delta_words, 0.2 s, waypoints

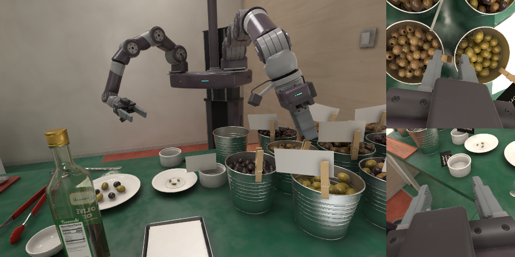R -272 208 945, 73 34 -59, -63 1 -78, 68. L 270 179 496, 38 92 -10, -11 -6 -99, 29. Camera 376, -2 29 96, 100 7 0

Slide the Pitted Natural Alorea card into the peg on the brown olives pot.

R right 0 tipaway 0 L right 1 near 1
